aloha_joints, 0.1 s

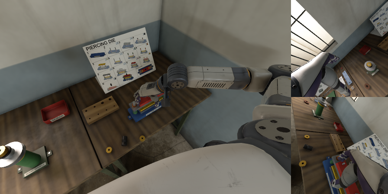R joints 52 67 -69 130 60 -52 14, 423 -175 1008, 1 -1 -100, 64 76 0, 70, tips 15 4 124, 24 89 126, 6 90 126, -10 40 66, -22 39 60. L joints -1 87 58 103 92 -110 11, 357 515 1380, 0 0 -100, -100 0 0, 96, tips 15 12 123, 21 -106 124, 4 -106 125, -13 -107 122, -28 -104 102. Torso joints 810. Base. Head -24 53. Camera 117 -30 1513, 55 -24 -80, -41 -91 0
[-0.012, 1.511, 1.006, 1.796, 1.603, -1.921, 0.185, 1.00, 0.015, 0.012, 0.123, 0.021, -0.106, 0.124, 0.004, -0.106, 0.125, -0.013, -0.107, 0.122, -0.028, -0.104, 0.102, 0.902, 1.172, -1.209, 2.269, 1.052, -0.903, 0.240, 0.73, 0.015, 0.004, 0.124, 0.024, 0.089, 0.126, 0.006, 0.090, 0.126, -0.010, 0.040, 0.066, -0.022, 0.039, 0.060, 0.810, 0.000, 0.000, 0.000, -0.420, 0.929]

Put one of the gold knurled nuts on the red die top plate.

[-0.012, 1.511, 1.006, 1.796, 1.603, -1.920, 0.185, 1.00, 0.015, 0.012, 0.123, 0.021, -0.106, 0.124, 0.004, -0.106, 0.125, -0.013, -0.107, 0.122, -0.028, -0.104, 0.102, 0.903, 1.157, -1.241, 2.256, 1.163, -0.868, 0.018, 0.73, 0.015, 0.004, 0.124, 0.024, 0.089, 0.126, 0.006, 0.090, 0.126, -0.010, 0.040, 0.066, -0.021, 0.039, 0.060, 0.810, 0.000, 0.000, 0.000, -0.420, 0.930]
